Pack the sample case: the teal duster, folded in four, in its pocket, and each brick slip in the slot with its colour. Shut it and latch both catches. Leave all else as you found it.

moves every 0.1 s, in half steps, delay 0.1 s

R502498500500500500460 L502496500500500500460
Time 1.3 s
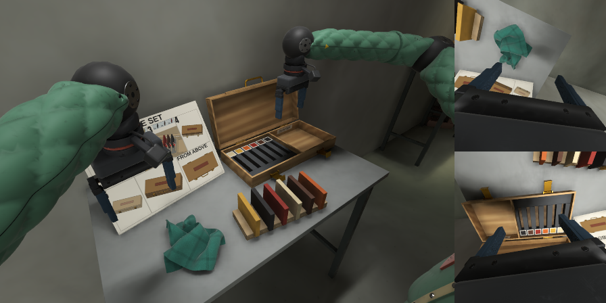C534 R552585432500600500424500436110e675547455 L457581329500600500424500435110e446546205

R495498492500500500460 L498500498500496498460
R481500481500502500460 L490504493499490492460
R464502467500502500460 L481508487497482486460
R449504456500504500466e434488501 L473510482495476480460
R442506448e424484498 L469514480494474477465
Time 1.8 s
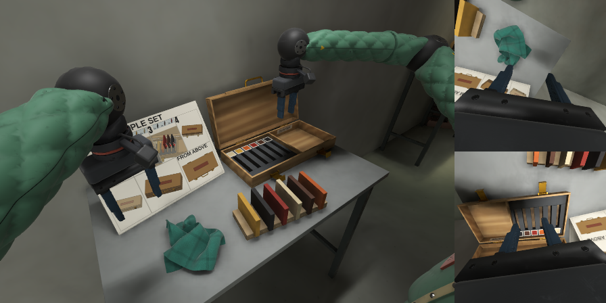C534 R547585427501600500423500436035e670546455 L454583328508600499430505428058e446548204

R440506443500504502500e422486496 L467514480494472475500
R442506446500504502500e422490496 L469512482494472475500
R442506448500504502500e418490494 L471512484494472475500
R442504448500504500500e416490492 L471512484494472477500
R442506448500504500500e417494490 L469512482494472477500
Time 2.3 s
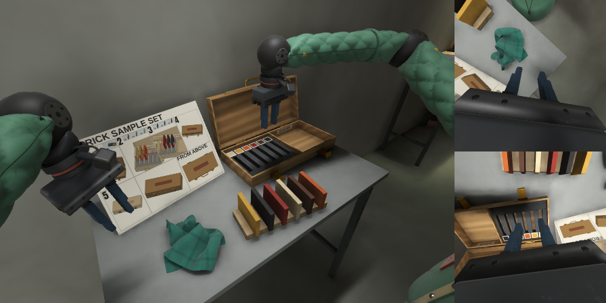C534 R530588413500600500420500439032e652541453 L445587323530595498453513413034e445554201

R440506445500504502500e415492486 L467512482494472475500
R440504445500504502500e417492484 L467512484494472475500
R442504448500504502500e417494482 L469510484494472477500
R442506448500504502500e417498480 L469510484494472477500
R440506447500504502500e414498476 L467510486494472475500
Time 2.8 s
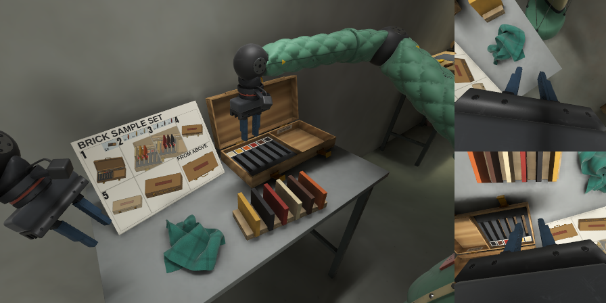C534 R514590399500600500418500442032e632538449 L436591318550587503480516403034e445560197

R436508445500504500500e410500473 L467512486496472476500
R434514445e408504471 L467512486496472478500e494532498
R426520442500502502500e402510467 L467512486494472477500e494536498
R420526442500504502500e398514462 L469514486494474477500e494526500
R416534442e395518458 L473514488495476480500
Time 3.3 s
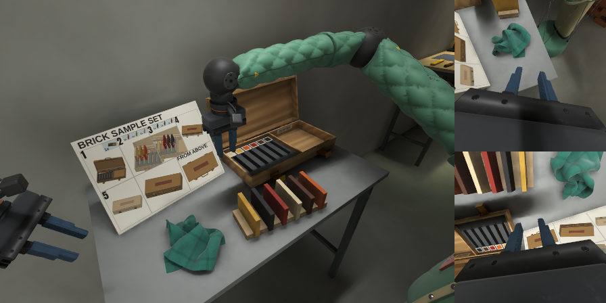C534 R495594384500600500417500445032e611536442 L426595315566574514508512401034e445568194

R416540446 L475514490495478482500
R414546448 L479514490495480484500
R417546454 L480512493497482486500
R415550454e401538449 L484512493497484488500e496522504
R417550456e406538445 L484512493497486490500
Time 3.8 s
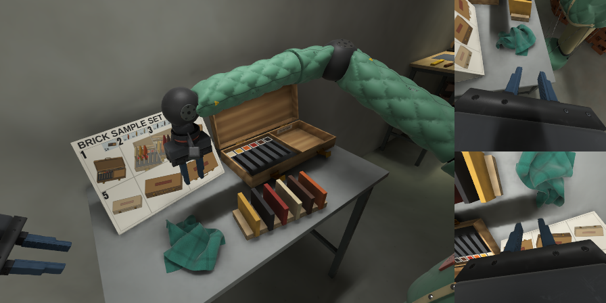C534 R472606371501600500416501446032e586542431 L419600312573564525528505404034e445572191

R417554454e406544441 L484512493497486490500
R427546461 L486510493499488490500
R442534468 L490508495499490492500
R467518482 L496502498498494496500
R488506493 L502496500500498498500
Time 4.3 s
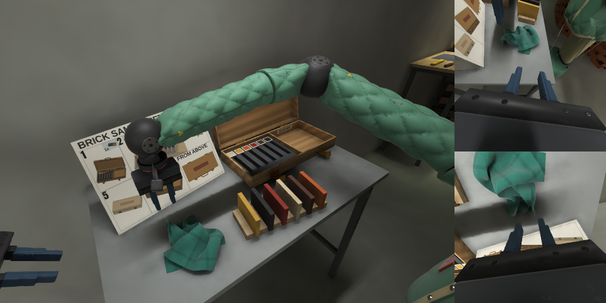C534 R452618360501600500416501446032e566550418 L415604311575558531538500407034e445576189

hold
hold
hold
hold
hold
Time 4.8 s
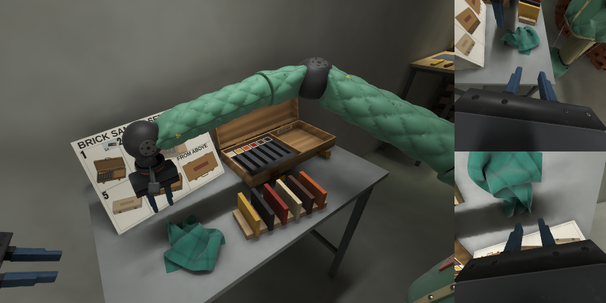C534 R451619360500600500416500446032e565551417 L415603310576557532538500408034e445577189

R504494498 L504494500
hold
L506494498
hold
hold
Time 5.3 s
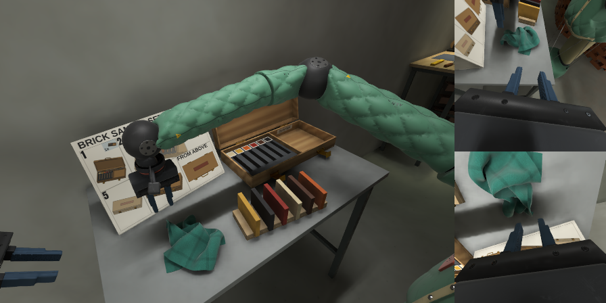C534 R451619360500600500416500446032e565550417 L415603310576557531538500408034e445577189

R502506500496500498500 L502496500
R500516502488500493500
R498528502481500489500
R496538502477500486500
R498544502479500486500
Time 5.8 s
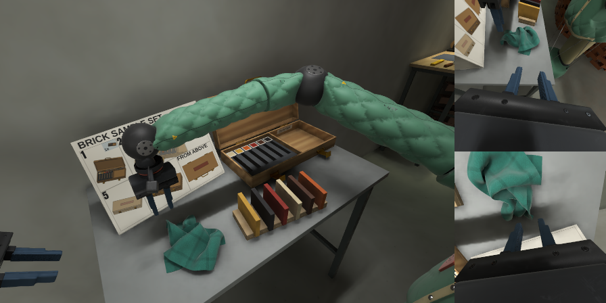C534 R451623360506599490416500446032e564556418 L415603310576557531538500408034e445577189

R500546502483502489500
R502548502490500493500
R502546500494500498500
R502542500496500498500e485536491
R502534502
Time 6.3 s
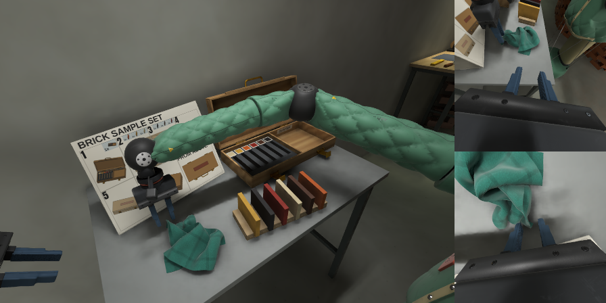C534 R450636361513597479416500446032e561569419 L415603310576557532538500408034e445577189

R502518500
hold
hold
R502496500500500500468
hold
hold
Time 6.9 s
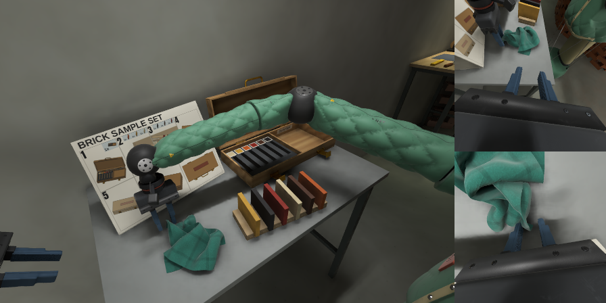C534 R450640361514597479416500446032e560572419 L415603310576557531538500408034e445577189

hold
hold
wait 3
R506484500 L504496500
R510468499 L506498502500500498500
R516448497 L508498505500502496500
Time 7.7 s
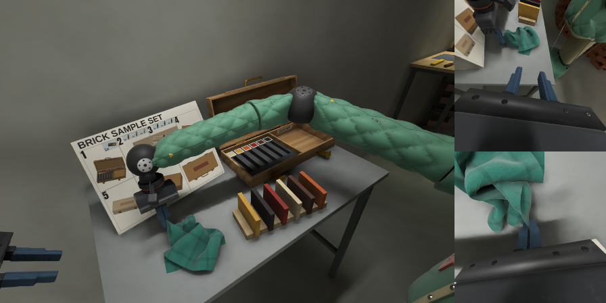C534 R450639361514597479416500446002e560571419 L415603311576557531538500408034e445577189

R520430495 L508498505500504494500
R522416496 L508498507502504494500
R525412494 L508500507502504494500
R525410492498502500500e506460494 L510500507502504494500
R527412492498504500500 L510498507500504494500
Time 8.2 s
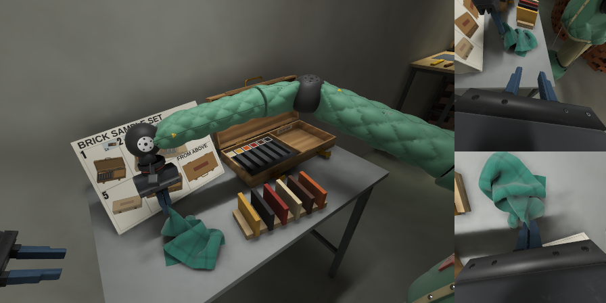C534 R455620360514597479416500446002e565560421 L416604312580553530535500406034e444576191

R527404488500506500500 L510500507500506494500
R527406484500508500500 L510500507502506494500
R528402480500508500500 L510500507503504492500
R528404480500510500500e507456486 L508500507503504492500
R530402480500510498500e507452482 L508498507502504494500e488508525
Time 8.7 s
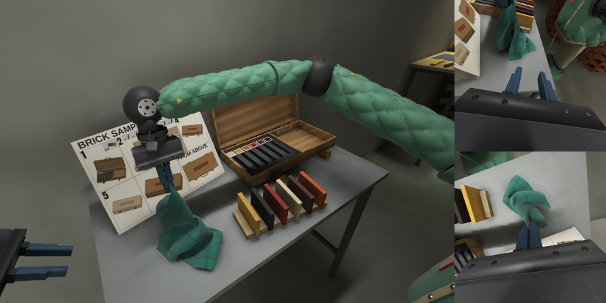C534 R461598356512597478413500451002e570549421 L418605314584548527531499405034e443576193

R530402480500510498500e507456482 L510498507500504494500e488512525
R530402478500512500500e509460485 L510500507500504494500
R528406478498512500500e507460482 L510500507502504494500
R524412478498516500500 L511500509503506492500
R518422475500522500500 L511502509503506490500
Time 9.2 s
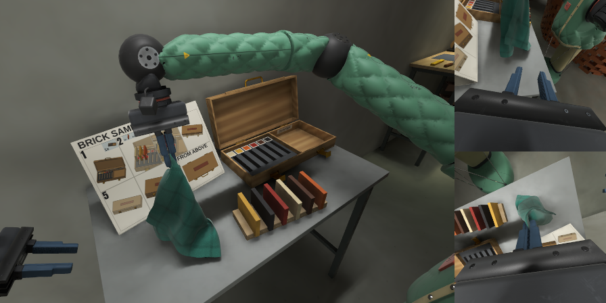C534 R468573351510597477408500460002e576535419 L419605316587542525528499404034e442578196

R505450480500528500500 L509500509503506492500
R495480484500530500500 L508500507503504492500
R487504489500530500500 L509500509503504492500e488518525
R483514491500530500500 L509500509500504494500e488530523
R481518491500530500500 L510500507500506494500e488532525
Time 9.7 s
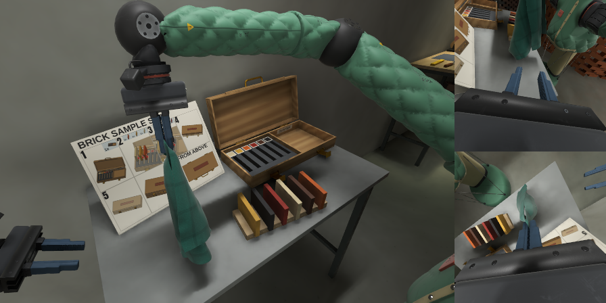C534 R468564346505597475402500483002e578527416 L421606318591535521523499403034e440579200

R483518491500530502500 L508498507502506494500e488534525
R483516491500530502500 L510500507503504492500e488534525
R483516491500530502500 L510500507503504492500e490538521
R483520491500530500500 L510500507502504494500e490538523
R481518491500530500500e483508487 L508500507500504494500e490540525
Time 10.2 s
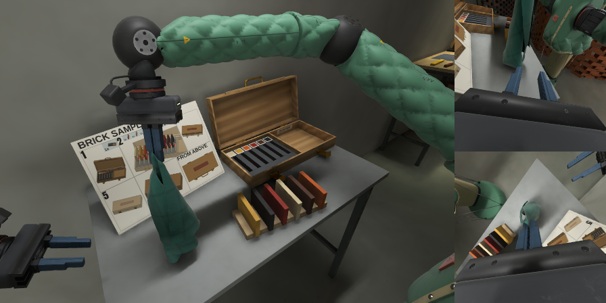C534 R462569344498597474400500510002e577526414 L423607320594529518519499402034e438587203

R480518493500530502500e481498483 L508498507501504492500e490540525
R482516493500530502500 L508498507503504492500e492538525
R484514493500528500500 L510498505502504494500e492536525
R486514493500526500500 L508498505502504494500e494538524
R488510493500520502500 L506500504e494530522
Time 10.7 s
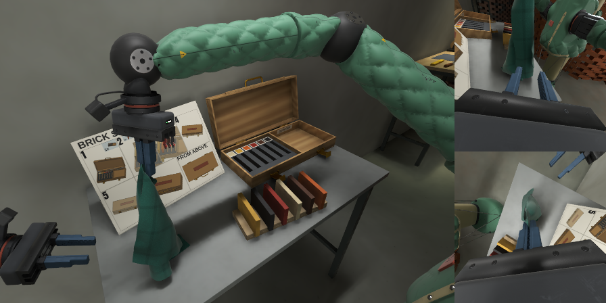C534 R456575342491597476407500536002e576523410 L424608322596523515515500401034e437596205

R494506496500512502500 L506500502500502498500e495520520
R498502498500508500500 Le495514518
hold
R504496500
L502496500
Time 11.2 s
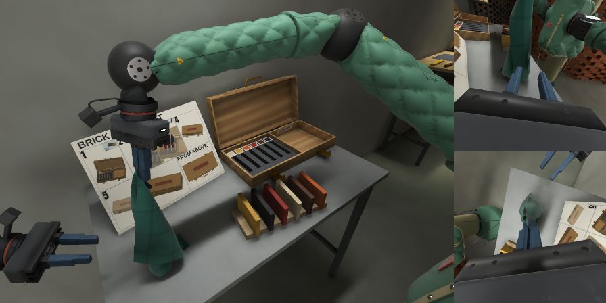C534 R454577341488597477411500546002e575522409 L425608322597521513513500401034e437600207

hold
hold
hold
hold
hold
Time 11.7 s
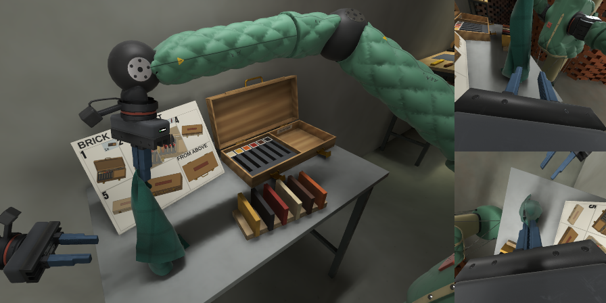C534 R454577341488597477411500546002e575522409 L424608322597521513513500401034e437600207

hold
hold
hold
hold
L520498503500494500500
L540502507500486500500e507516480
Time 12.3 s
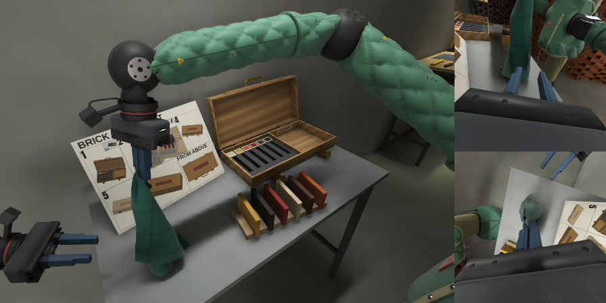C534 R454577341488597477411500546002e575522409 L425608323597521513514500401034e437600207

L561504511500478500500e515516461
L575508514500474500500e520514451
L571512513500476500500
L561520513500480500500
L544528507
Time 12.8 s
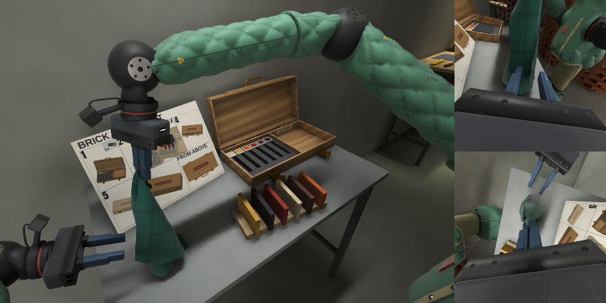C534 R454576341488597477411500546002e576522409 L440611326593521531532500405034e442601195

L536536505
L526536502
L524530500
L516518499
hold
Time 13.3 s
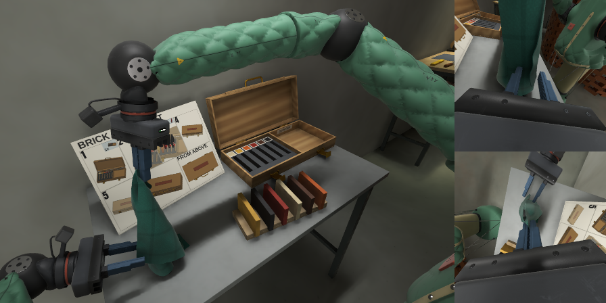C534 R454577341488597477411500546002e575522409 L448621327592521534535500406034e444602191

hold
L502496500500500500466
hold
hold
hold
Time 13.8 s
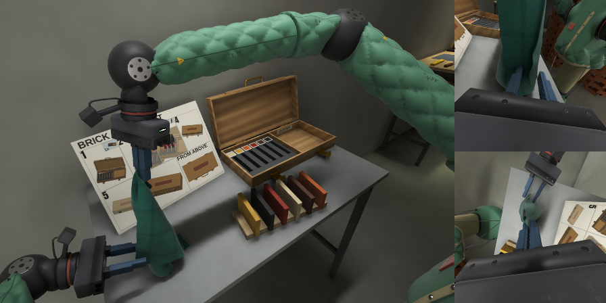C534 R454577341488597477411500546002e575522409 L448621327592521534535500406021e444602190

hold
hold
hold
hold
hold
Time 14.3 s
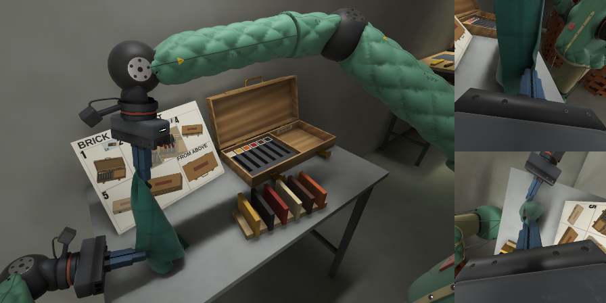C534 R454577341488597477411500546002e575522409 L448621327592521534535500406002e444602190

hold
hold
hold
hold
hold
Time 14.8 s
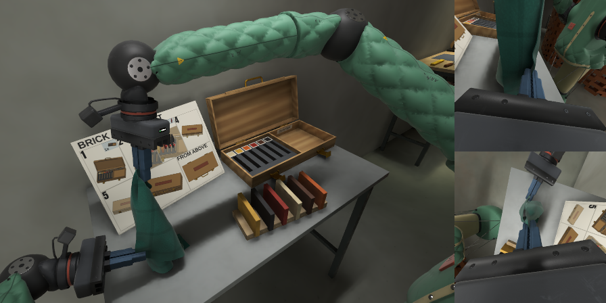C534 R454577341488597477411500546002e575522409 L448621327592521534535500406002e444602190

hold
hold
hold
hold
hold
R514494497504504498500 L502482494497498508500
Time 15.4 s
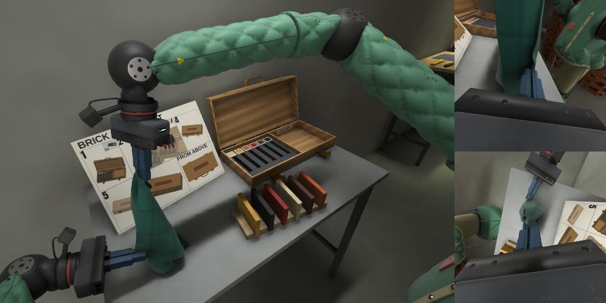C534 R454577341488597477411500546002e575522409 L448621327592521534535500406002e444602190

R528492496506508494500 L503466488493496518500
R545486493511510491500 L503448480488496527500
R555486492513512489500 L504442476484496531500
R557484490513516487500 L502436474484494533500
R555486490513516487500 L500436474483494535500
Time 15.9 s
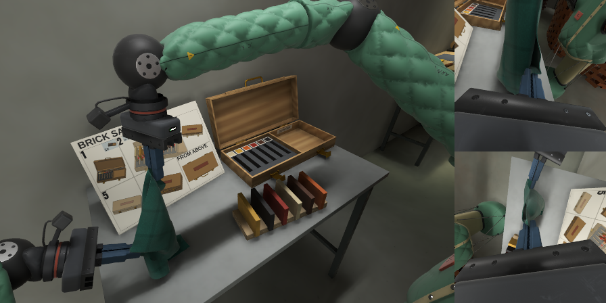C534 R463575340493599486415502553002e579515407 L448611322584541534538498408002e446598186

R553486492513516487500 L498434474483494535500
R555486492515514487500 L498434474481496535500
R557486490513514487500e508466469 L500436474482496533500
R559486488513516487500 L502436472484494533500
R561488482513516487500 L507438464483494535500
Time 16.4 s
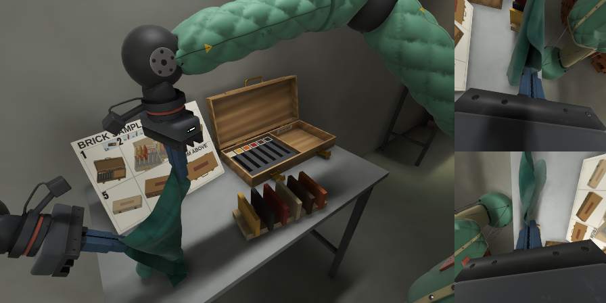C534 R477572337504600498424504565002e585505401 L447595316566570529544496410002e447592184

R560494478515514487500 L511444459483496535500
R562500470515514487500 L518450451481496535500
R565504463513516487500 L524456444481494535500
R567508457513516487500e497474458 L531460438484494533500
R570510451513516487500e496472452 L535464432484496533500
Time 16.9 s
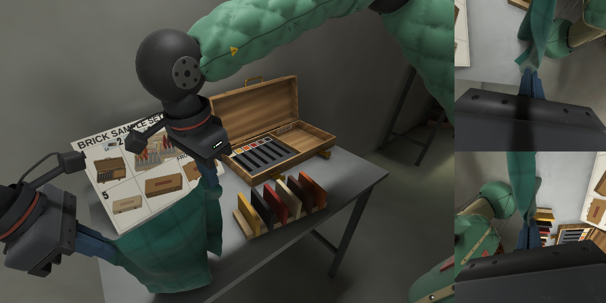C534 R493572330516598509434503575002e589495393 L451582303538590519549497413002e448588182

R570512449513514489500e494474451 L537466429482496533500
R568520449513514489500e489480453 L535474428482494533500
R559546458511514489500e477494460 L530504440486496529500
R544574469509510491500e464510471 L523542456488498521500
R519594493504506494500e453528489 L507576486493498512500
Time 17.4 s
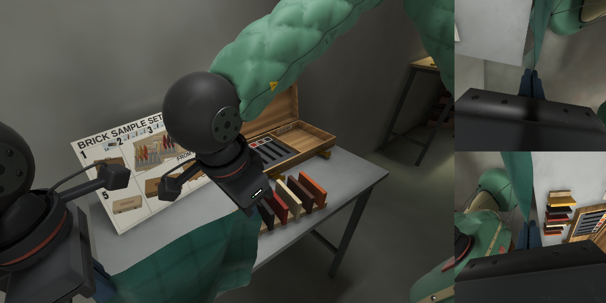C534 R509580318527594518445500583002e591487381 L459579285511599507553500415002e453586175

R493600520e447540506 L491594517
R470586550e452546523 L472584550
R459568571e460548529 L459566571
R452554585e465548534 L452554585500500502500
R448544586e468548532 L450546587
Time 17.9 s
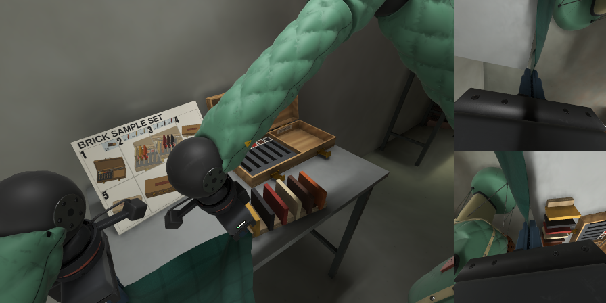C534 R503603328530594518446501584002e581496384 L452600295508600504554499416002e453588174

R448536586e468548530 L447536588e458508575
R448528586e470546528 L445526588
R445516588e474544526 L445514590
R447508588e476542524 L447506588
R447498588e476542522 L447498588
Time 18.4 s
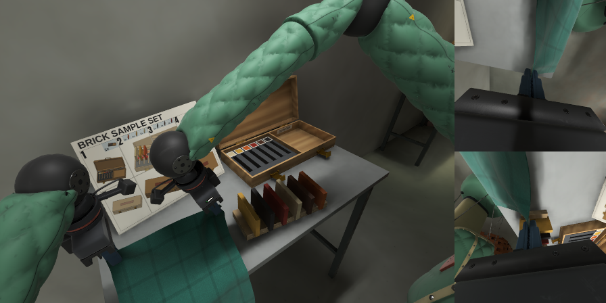C534 R487612354530594518446501584002e576508394 L436609321508600504554499416002e440591199

R448492584e477540518 L448492586
R448492584e475540516 L448490586
R450492585e471542514 L448488586
R459492571e473540510 L457490573
R468492556e474536504 L468490558
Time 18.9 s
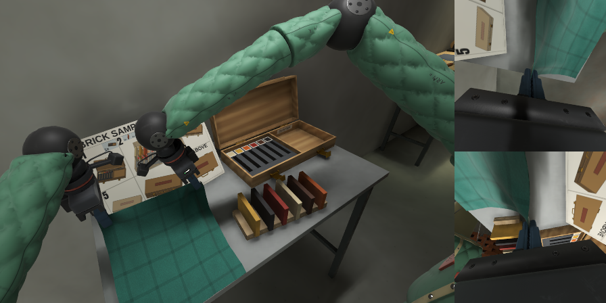C534 R474611374530594518446501584002e573513398 L423608341508600504554499416002e434591218

R484492529 L484490531
hold
L502494500
hold
R502498502
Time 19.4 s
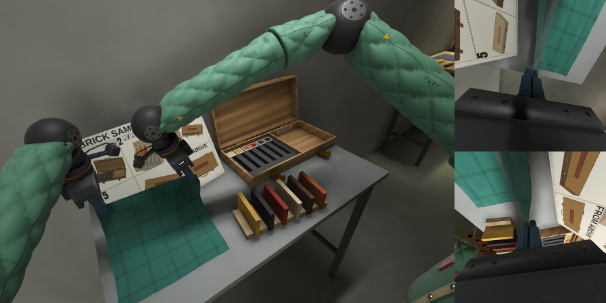C534 R471610379529594519446500584002e572516399 L420607347507600505554500416002e432591226

hold
R502498500
hold
hold
hold
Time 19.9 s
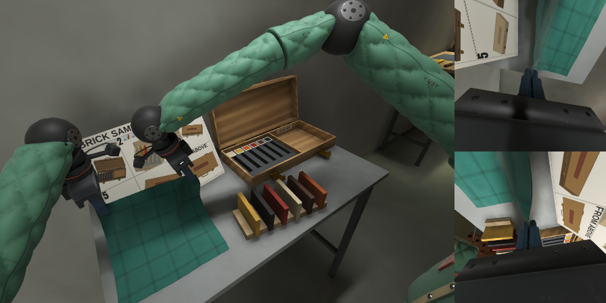C534 R470611379529594519446500584002e572516399 L420607347507600505554500416002e432591226

hold
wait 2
R509508483504502502500 L507508482504502502500
R515522461508504505500 L513520465508502505500
R523538435511504509500 L520534441512502507500
R529546426513504511500 L527544430514504507500
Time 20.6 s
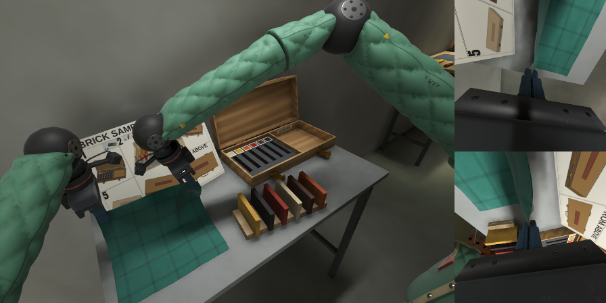C534 R472614374528594522447496585002e571515398 L421611342505600508553504415002e433592220

R540556425513502509500e475494458 L536554424514504507500
R541558427513502509500e471496454 L541558429514502507500
R539552439511502509500e471500458 L539554439514500507500
R534550446510500507500e469520482 L536550444512500507500
R531546454508500505500e468536502 L532548452510500505500
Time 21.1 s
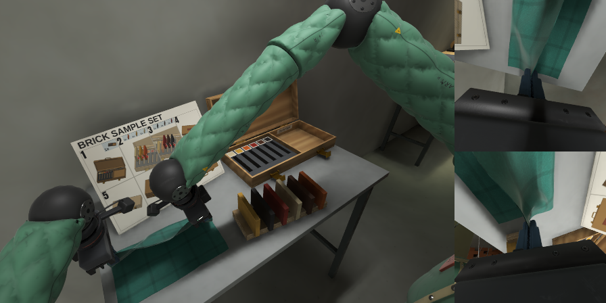C534 R481629356520592532450481585002e568510387 L430626324498598520550518416002e443594193

R529544458508500505500e468532494 L529548458508500505500
R523536464508500505500e471522480 L525542464508500505500
R520530467506500504535e473526488 L520534467506500502535
R513516481e480526501 L514518479
R506504494e486520505
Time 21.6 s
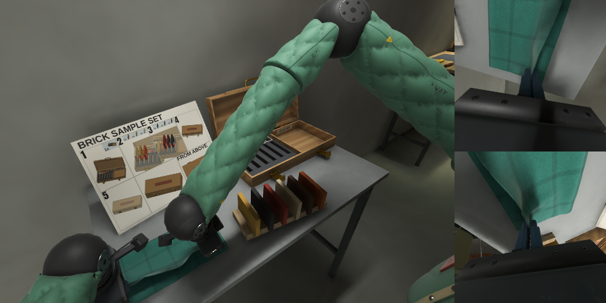C534 R487639346517591538451474583014e563515385 L436637314495596526550525417003e452593176

R502498502500500500500e488516501
hold
hold
hold
hold
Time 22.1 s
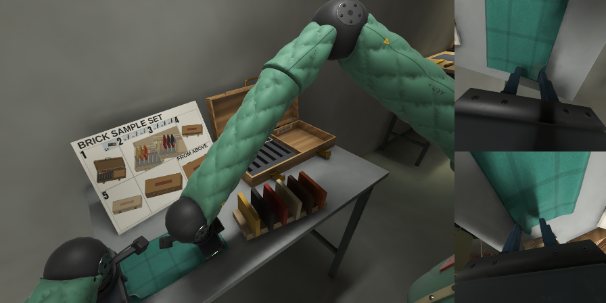C534 R487640346517591538451474583037e562516386 L436638314495596526550525417037e452593175

hold
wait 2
R507478490494500498500 L507474492494500498500
R511460483486498493529 L511452485488502493511
R507452480483490491500 L509440485484506493500
R499458482483480491500 L501440488484512495500
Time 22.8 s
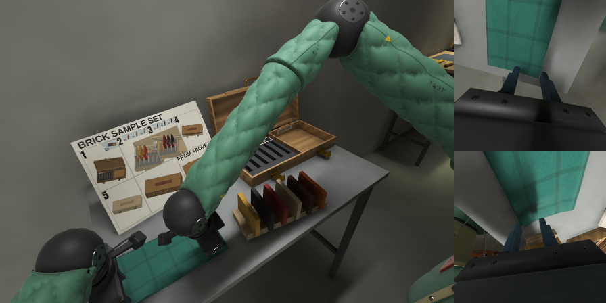C534 R488635344519592533449481584037e564515388 L437632312498598521549519415048e452592176

R489470487486472493500 L492450493488516497500
R481484491488466497500 L488462499494520500500
R478490492490464499500 L486470501496520502500
R478488494490466499500 L486470501496520504500
R480488495490466499500e489524509 L488470503496520502500
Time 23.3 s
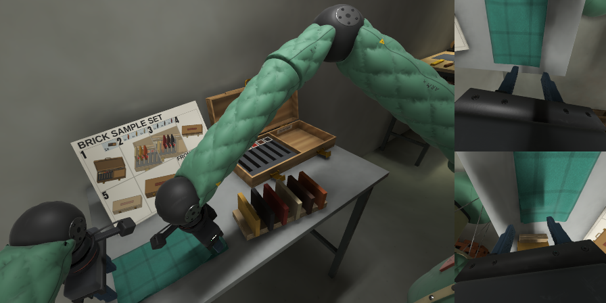C534 R484629341515595527427492568066e566519395 L434621311502599514535512407048e449592181

R480490495490466499500e489524509 L488470503496520502500
R478488494492464499500e487528511 L486470503496520502500
R478488494492466499500e487532515 L486470501498520502500
R480490493490466499500e487532515 L486472501498520502500
R480490493490466499500 L486472503496520504500
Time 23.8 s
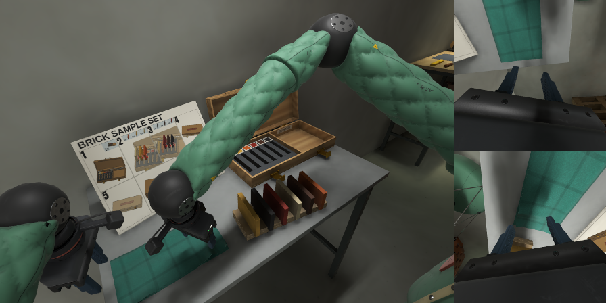C534 R478627339509597523409498542066e565523399 L430614311503599510517510402048e446592186

R478488494492464499500 L486470503496520504500
R480490495492464499500 L488470503498520502500
R480490493490464499500 L486470501498520502500
R480488493490466499500 L486470503496520502500
R480488495490466499500 L486470503496520502500
